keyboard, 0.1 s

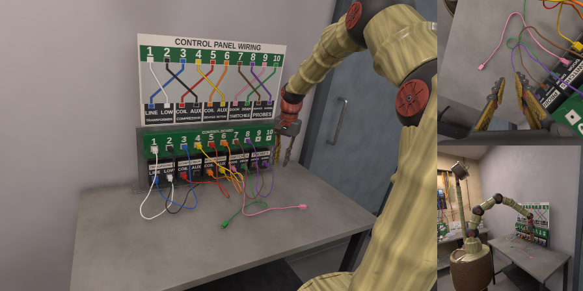R 286 435 900, 3 100 6, -83 -1 56, 25. Base. Camera 612, 3 40 92, 100 -8 0

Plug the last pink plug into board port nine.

> d12 f11 s9 e7 x1
